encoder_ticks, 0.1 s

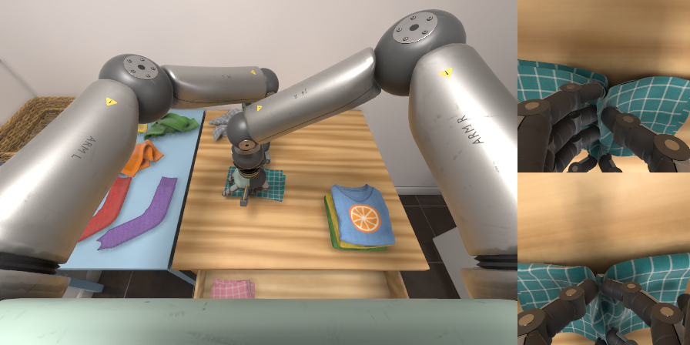R joints 103 -1 -124 99 -57 -1 103, 487 24 841, 15 -1 -99, 9 100 0, 1, tips 0 -14 143, 23 88 141, 0 5 144, -23 78 145. L joints 94 -4 -121 57 -71 28 -123, 576 12 848, -17 2 -99, -8 -100 0, 0, tips 0 7 143, 23 -10 146, 0 -11 147, -23 -9 146. Torso joints 728. Base. Head 0 54. Camera 129 0 1444, 58 0 -82, 0 -100 0
3222,2042,639,3170,1403,2042,3219,1,0,-14,143,23,88,141,0,5,144,-23,78,145,3120,2006,669,2694,1243,2370,649,0,0,7,143,23,-10,146,0,-11,147,-23,-9,146,728,0,0,2048,2049,2667

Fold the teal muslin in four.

3232,2046,647,3180,1396,2042,3224,0,0,-8,141,23,88,140,0,-1,141,-23,78,145,3130,2009,674,2702,1235,2374,650,0,0,0,139,23,-11,146,0,-4,144,-23,-10,147,728,0,0,2048,2050,2667
